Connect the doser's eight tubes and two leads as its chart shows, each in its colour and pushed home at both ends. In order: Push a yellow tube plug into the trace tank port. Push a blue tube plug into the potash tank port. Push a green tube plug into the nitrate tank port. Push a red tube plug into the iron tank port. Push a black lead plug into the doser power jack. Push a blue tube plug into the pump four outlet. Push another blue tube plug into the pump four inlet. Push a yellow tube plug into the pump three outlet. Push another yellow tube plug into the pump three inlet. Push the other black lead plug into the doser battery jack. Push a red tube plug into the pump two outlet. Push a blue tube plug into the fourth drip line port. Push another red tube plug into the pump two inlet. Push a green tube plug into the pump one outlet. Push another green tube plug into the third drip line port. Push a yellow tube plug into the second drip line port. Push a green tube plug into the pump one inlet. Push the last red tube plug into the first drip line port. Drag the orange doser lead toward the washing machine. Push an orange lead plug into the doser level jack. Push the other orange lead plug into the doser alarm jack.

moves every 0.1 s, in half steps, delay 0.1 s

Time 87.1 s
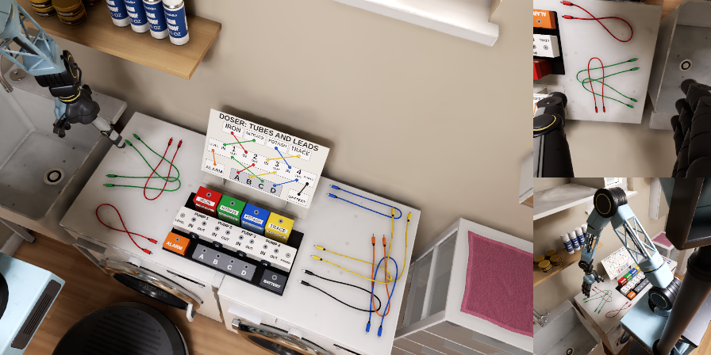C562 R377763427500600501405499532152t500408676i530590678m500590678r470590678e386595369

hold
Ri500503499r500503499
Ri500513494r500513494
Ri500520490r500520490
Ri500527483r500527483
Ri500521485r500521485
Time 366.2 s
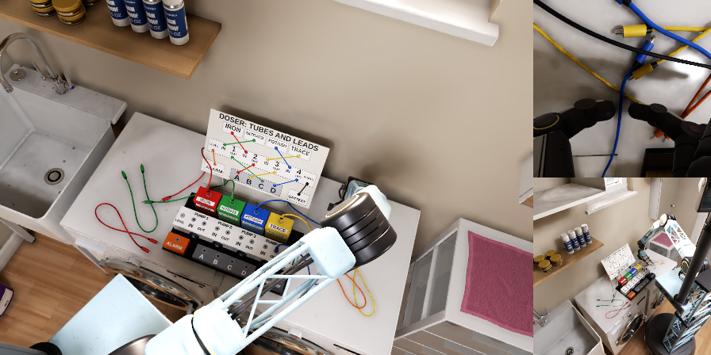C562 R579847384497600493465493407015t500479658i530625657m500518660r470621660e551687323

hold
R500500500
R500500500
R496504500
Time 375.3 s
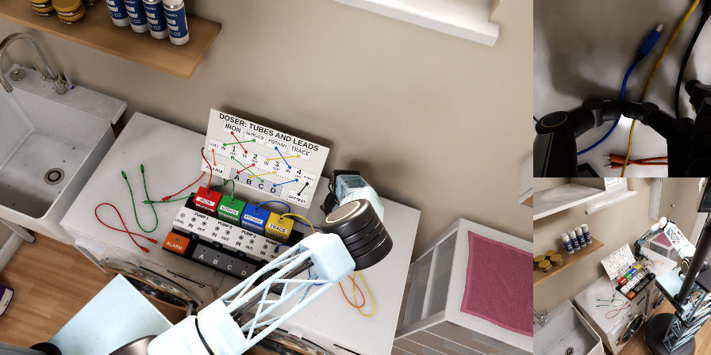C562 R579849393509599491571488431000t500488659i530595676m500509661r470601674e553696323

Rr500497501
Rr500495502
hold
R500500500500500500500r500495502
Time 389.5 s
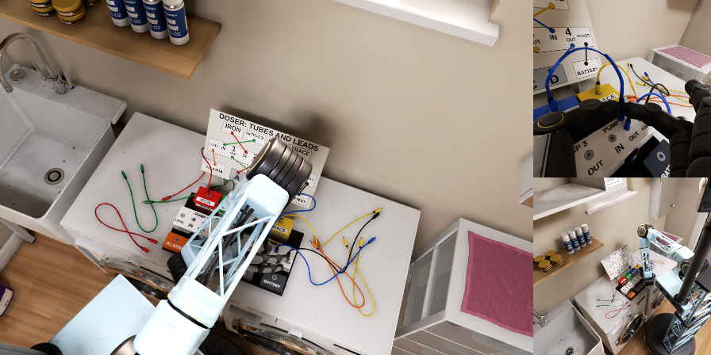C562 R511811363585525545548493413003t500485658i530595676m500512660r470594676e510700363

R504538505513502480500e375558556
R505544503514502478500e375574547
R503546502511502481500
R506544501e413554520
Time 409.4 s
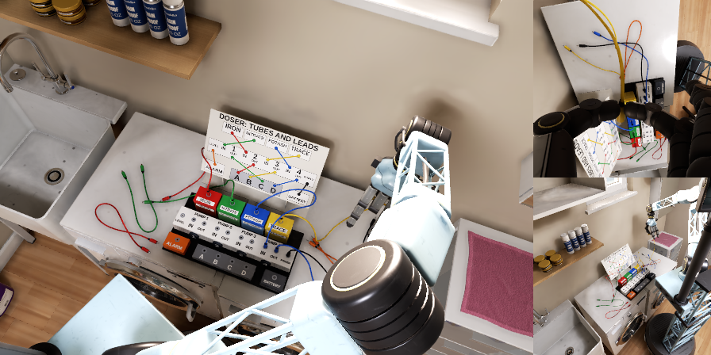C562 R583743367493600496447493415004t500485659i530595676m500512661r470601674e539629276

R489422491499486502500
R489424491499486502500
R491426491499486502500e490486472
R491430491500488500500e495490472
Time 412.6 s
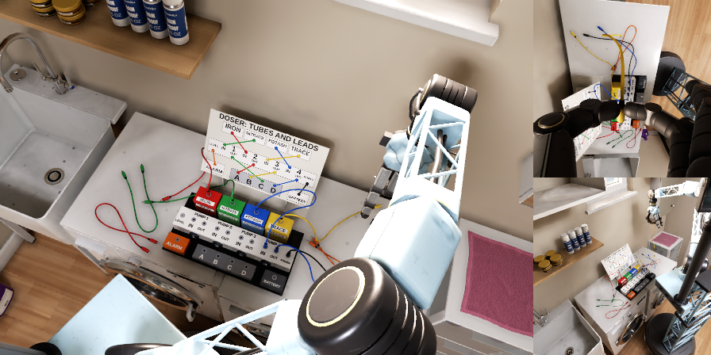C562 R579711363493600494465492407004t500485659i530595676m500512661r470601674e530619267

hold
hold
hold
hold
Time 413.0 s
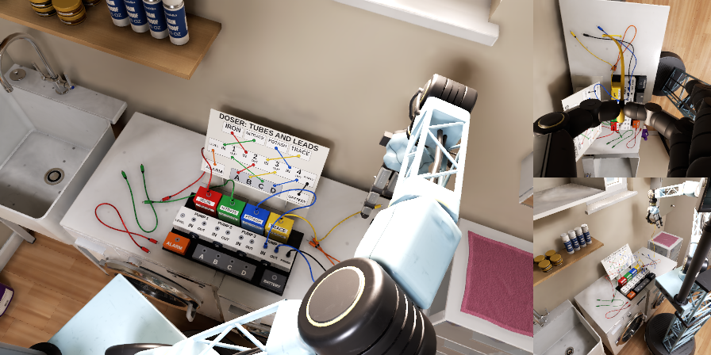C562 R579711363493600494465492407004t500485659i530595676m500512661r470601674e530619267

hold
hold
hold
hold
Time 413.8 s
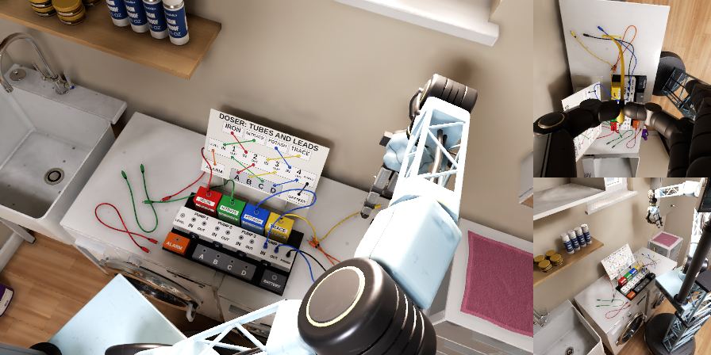C562 R579711363493600494465492407004t500485659i530595676m500512661r470601674e530619267

hold
hold
R499498497
R493496484501498498500
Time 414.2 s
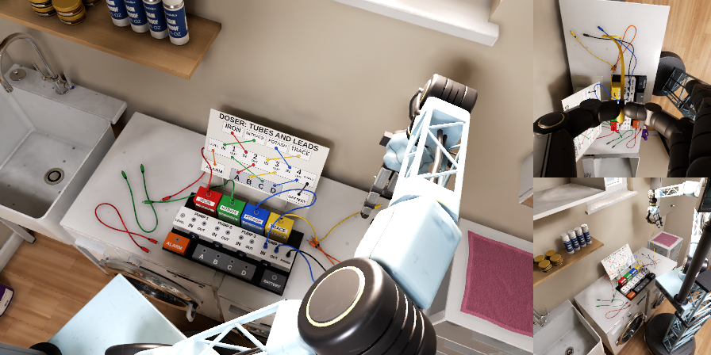C562 R579711363493600494465492407004t500485659i530595676m500512661r470601674e530619267

R485494469
R481492460504498497500
R482494458504498497500
R485494462502496497500
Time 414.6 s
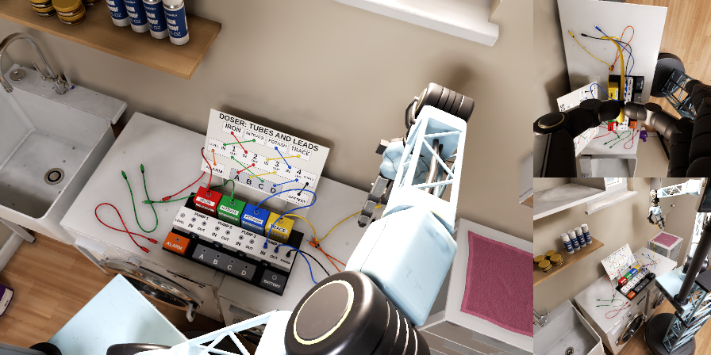C562 R576710356495600496467494406004t500485659i530595676m500512661r470601674e526615262

R483494461e481486460
R483494461503498499500e490492451
R484494459503498499500e485490453
R484494459503498499500e476484461
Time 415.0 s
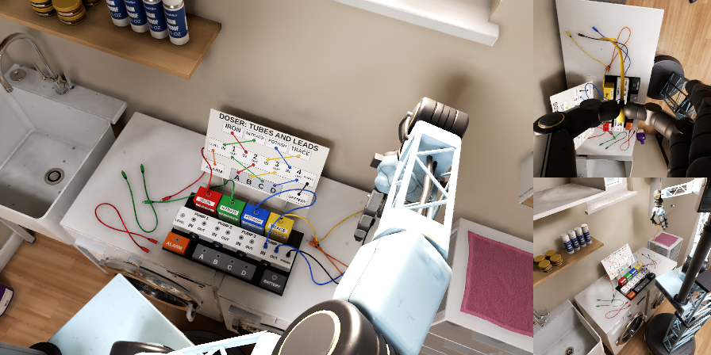C562 R573709348497600497468497405004t500485659i530595676m500512661r470601674e522611253

R482494463501498498500e479490459
R482494463501496498500e488496452
R484494459503496499500e482494454
R484494459503498499500e474488460
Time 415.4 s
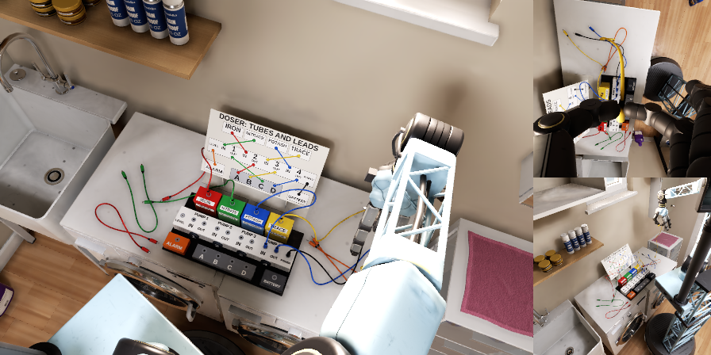C562 R569708339499600499471499404004t500485659i530595676m500512661r470601674e516609242

R483500465501498498500e487496458
R488532480e518516464
R499570490500500500500e537528484
R503602499
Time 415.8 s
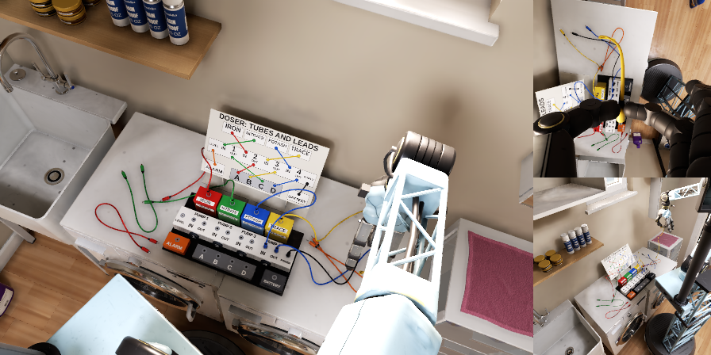C562 R566712334500600500472500404004t500485659i530595676m500512661r470601674e515609236

R496618503500498500500
R484624507498490495500e534518533
R475622511496482486500
R462594520497482477500
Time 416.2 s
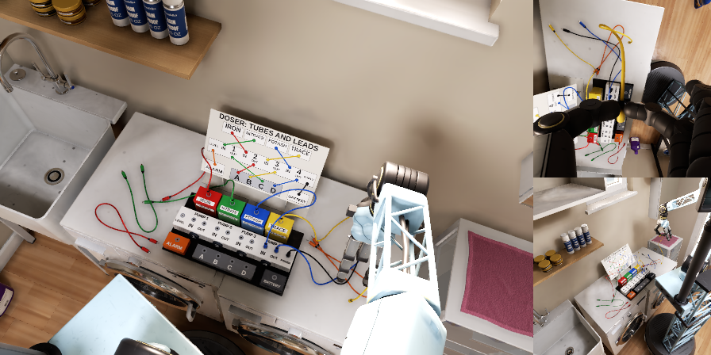C562 R565737335502600499476500403004t500485659i530595676m500512661r470601674e525615239

R451566526496484470500
R448550524495486468500
R450548525494488469500
R453546527498488471500
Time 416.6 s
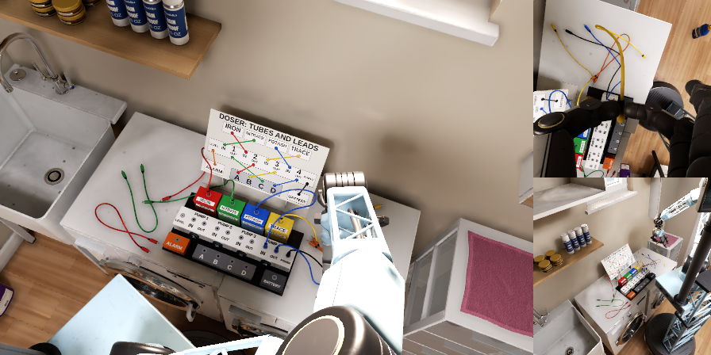C562 R556752339521598497488500401003t500485659i530595676m500512661r470601674e522612252

R454542525498488471500
R452540521498488471500
R453540522499490472500
R453544522499488472500e505520581
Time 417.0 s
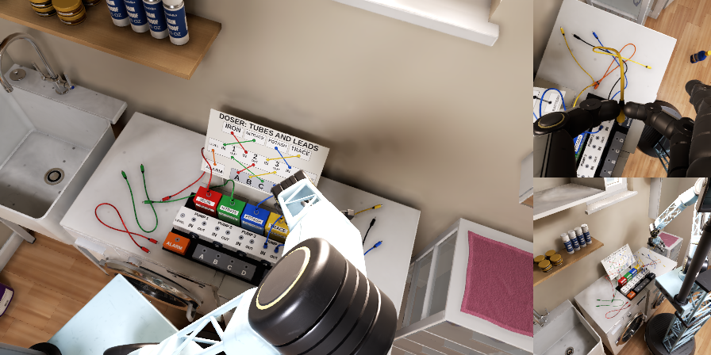C562 R547761344540591498496500400003t500485659i530595676m500512661r470601674e517609269

R453546522499488472500e519534586
R452548524500488470500e524544596
R451548526501488469500e528556607
R450550525501488469500e527570616
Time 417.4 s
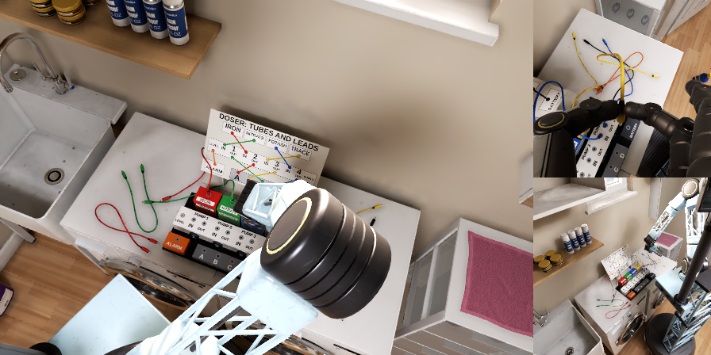C562 R538770349558582503505500400003t500485659i530595676m500512661r470601674e520615287

R451552523501488469500e522582625
R451552523501486469500e513594633
R452552521502486467500
R453552519504488468500
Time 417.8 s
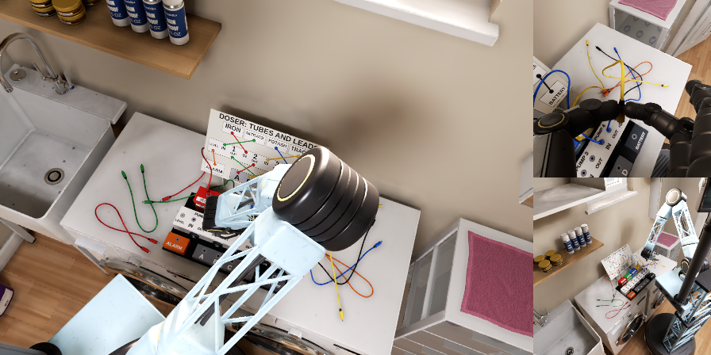C562 R527782355575565512516500401003t500485659i530595676m500512661r470601674e524636319

R453554519506488469500
R453554519506488469500
R454554518506488469500
R454552518506488469500
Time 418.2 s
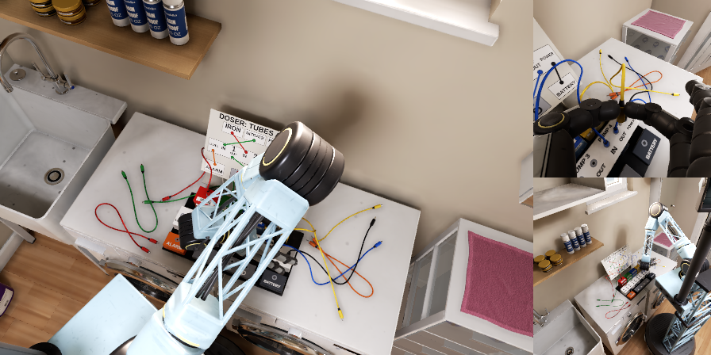C562 R517793360585548521524500403003t500485659i530595676m500512661r470601674e517661346

R455552516508486470500
R456552517509488471500
R462548515507490474500
R465542513508490477500
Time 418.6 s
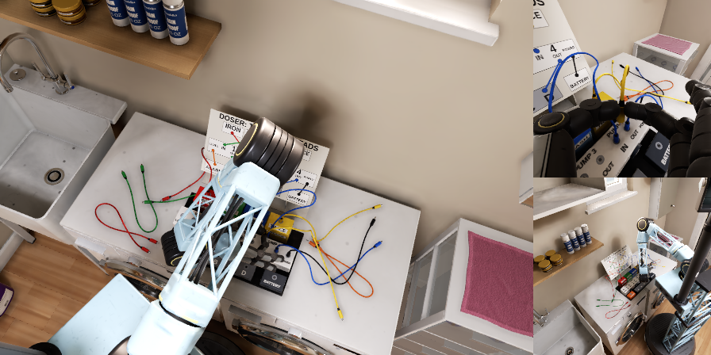C562 R509802363590531530532500405003t500485659i530595676m500512661r470601674e507680361

R468538512507490479500
R468540512507490479500e419578547
R472546514507490479500e389574548
R473558515510490478500e372582545
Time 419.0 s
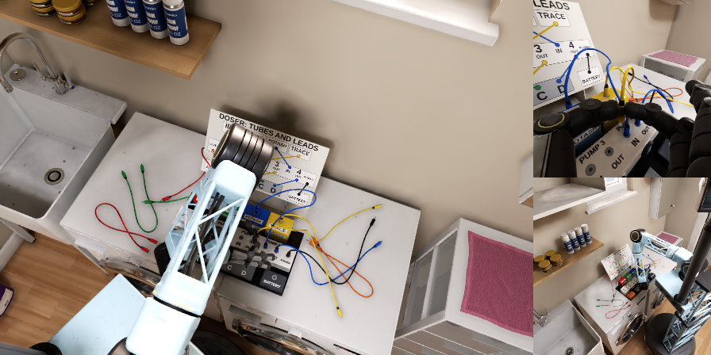C562 R502811366591516538538500408003t500485659i530595676m500512661r470601674e493700371

R479566513509490480500e372590536
R492562510507494488500e394570521
R502548505e430538511
R503526502e466514504
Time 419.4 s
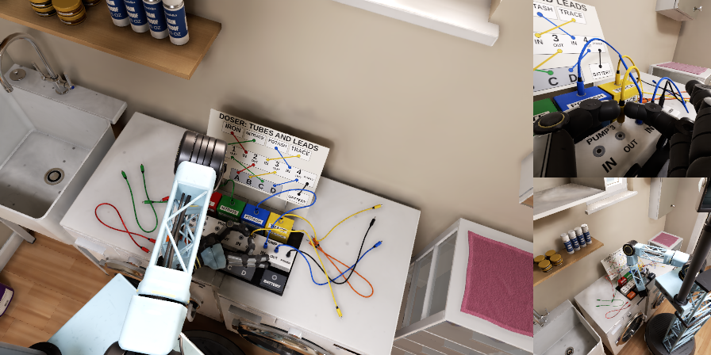C562 R499824369590502544544500410003t500485659i530595676m500512661r470601674e465718379

Re490498501
hold
hold
hold
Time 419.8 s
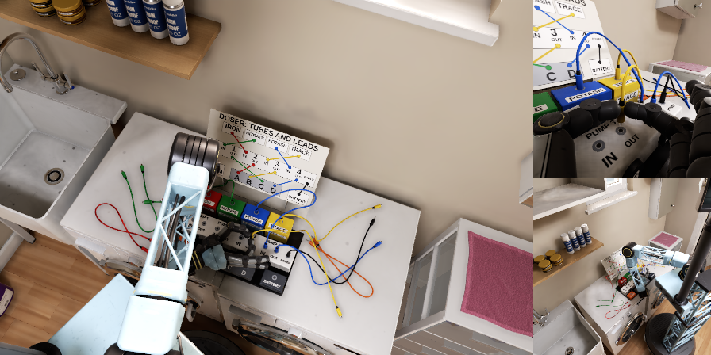C562 R499825369590503543543500410003t500485659i530595676m500512661r470601674e463719379

R503500499
R501504498499502497500e486506501
R501510498500502496500e473510503
R498512499e464512503
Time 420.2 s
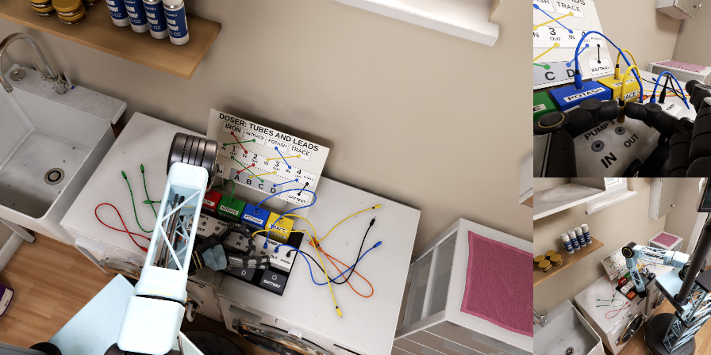C562 R500826369590502543543500410003t500485659i530595676m500512661r470601674e462719379

R501510498e467508502
R502508501e470504501
R505508503e474500502
R503508502e472502501
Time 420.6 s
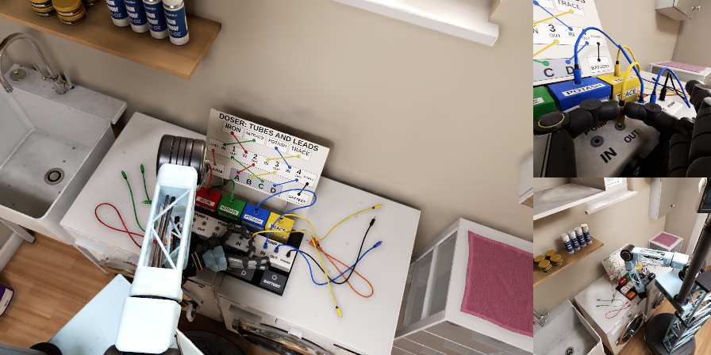C562 R500828369590501543543499410003t500485659i530595676m500512661r470601674e455721380

R500510500e472504501
R498510499e468504500
R498510499e466506499
R498512499e466506499
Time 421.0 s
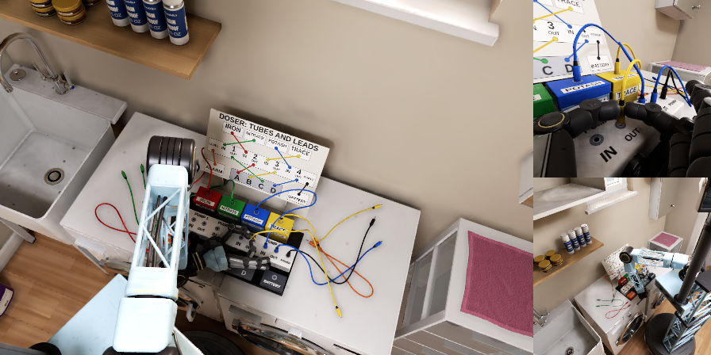C562 R500830369590501543543499410003t500485659i530595676m500512661r470601674e447722380

R498512499e467510498
R498514499e467510498
R498516499e471510498
Re480508498
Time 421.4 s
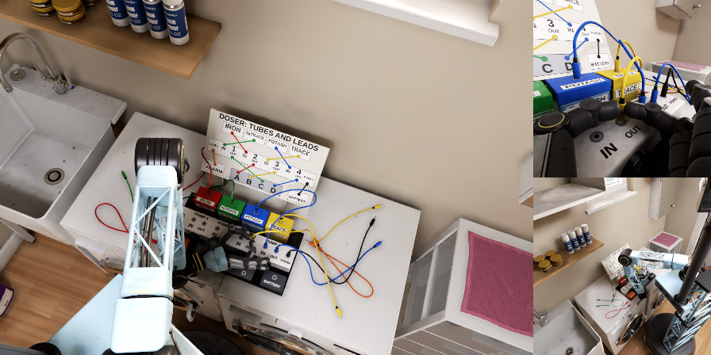C562 R500831369590501543543499410003t500485659i530595676m500512661r470601674e442722379

hold
hold
hold
R500500500500500500500
hold
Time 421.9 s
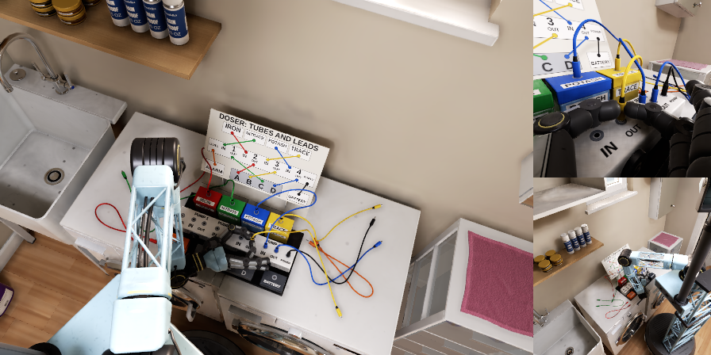C562 R500831369590502543543499410003t500485659i530595676m500512661r470601674e440722379

hold
hold
R500500500500500500500
hold
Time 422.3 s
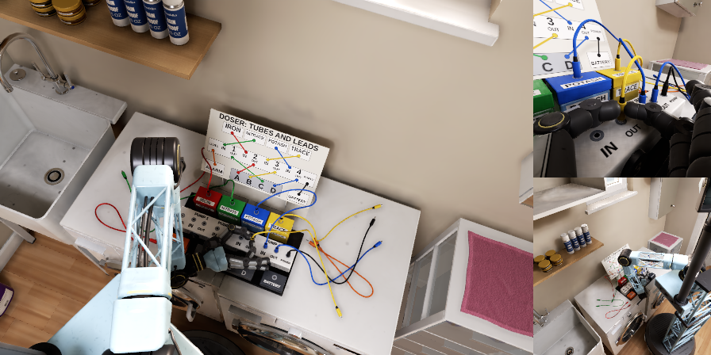C562 R500831369590502543543499410003t500486659i530595676m500512661r470601674e440722379

hold
hold
Rt500513492i500499500m500478486r500506497
Rt500506497m500490495r500503499
Rt500499500i500501500m500499500r500499500
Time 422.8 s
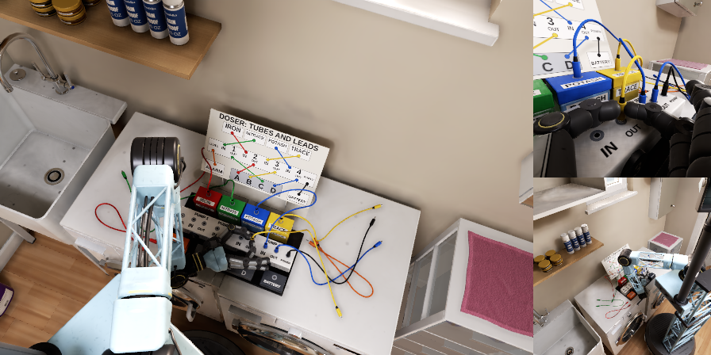C562 R500831369590502543543499410003t500486659i530595676m500512661r470603674e440721379

Ri500501500m500501500r500497502
Rt500499500
Rt500498500m500502500
Rt500497500i500505497m500503500r500506496
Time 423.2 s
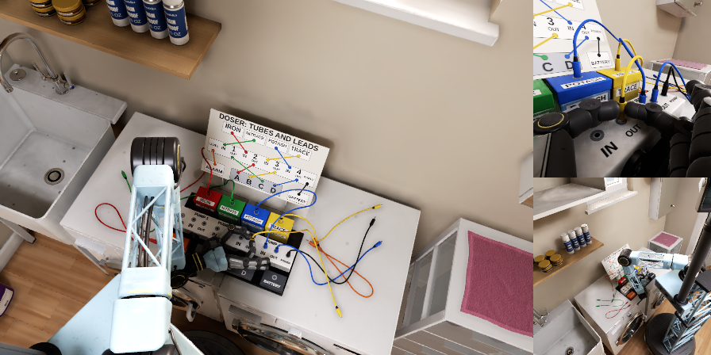C562 R500831369590502543543499410005t500485659i530596676m500513661r470600675e440721379

Rt500494500i500511494m500506500r500509494
Rt500496499i500519489m500505499r500515489
Ri500519488m500502499r500513491
Ri500516489r500518486
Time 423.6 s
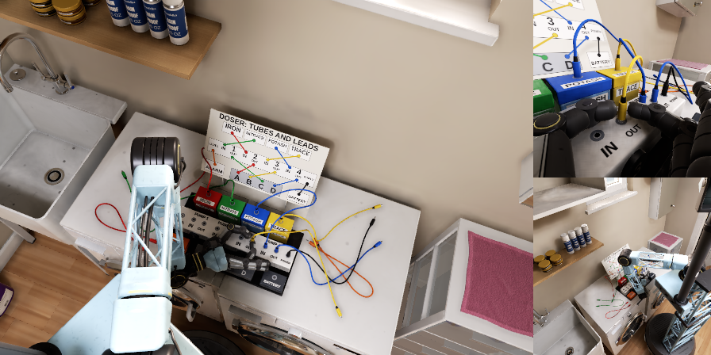C562 R500831369590502543543499410014t500480658i530606670m500518661r470605672e440722379

Ri500510492
Ri500506495
R504500500499500502500r500509492
R508498502496500503500r500505496
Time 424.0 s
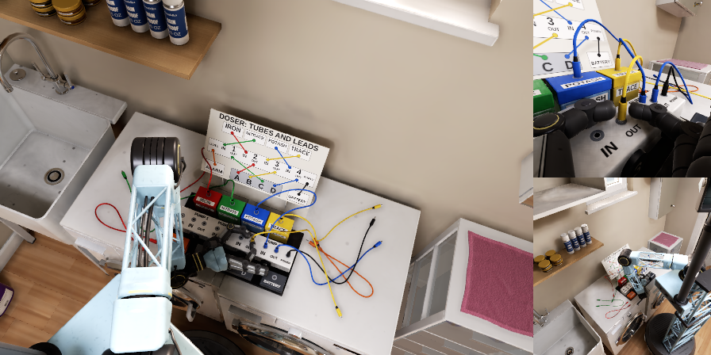C562 R500831369590502543543499410015t500480658i530623658m500518660r470619662e440721379

R511494504493500505500i500501499r500505496
R511490504492500507500r500504496
R508492502r500502498
Rr500502498
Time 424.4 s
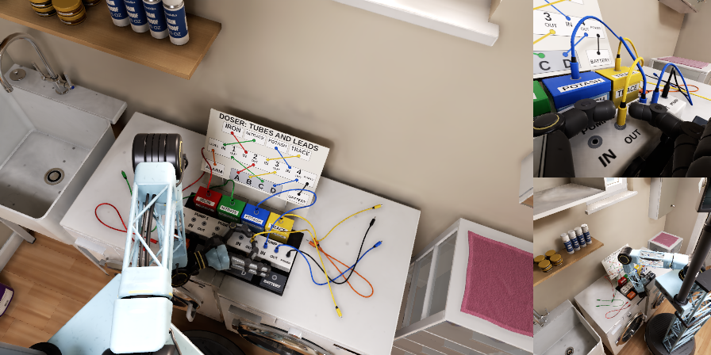C562 R502830369590507543543497410015t500480658i530624657m500518660r470623659e442717380

Rr500504497
hold
Rr500502498
R504496500
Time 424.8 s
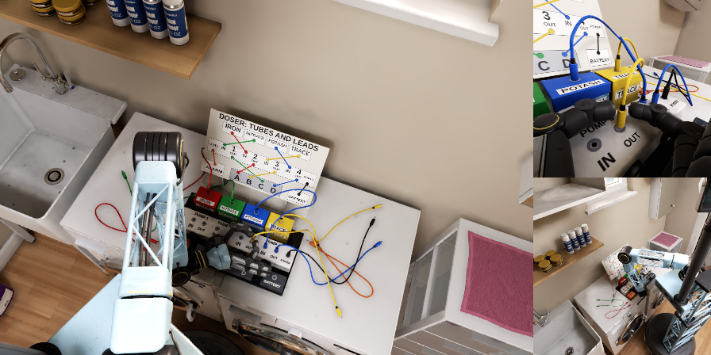C562 R502830370590508543543497410015t500480658i530624657m500518660r470624657e443716380

R507494499499500502500
R510492499
R508494498
hold
